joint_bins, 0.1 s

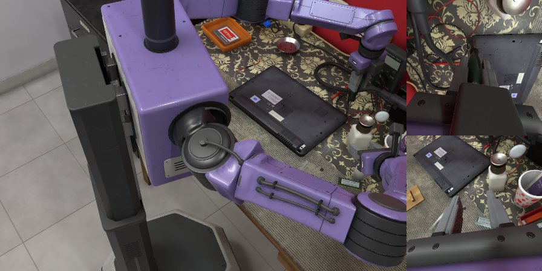R joints 112 57 37 103 4 -35 87, 512 -169 177, 20 79 -58, 97 -24 0, 42. L joints 78 3 100 41 43 105 103, 637 51 162, -1 0 -100, -99 -15 1, 23. Torso joints 786. Base. Camera -107 -685 1096, 21 59 -78, 94 -34 -1

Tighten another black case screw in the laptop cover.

128 128 128 128 128 128 128 113 126 128 133 128 123 130 173 0 128 128 128 128
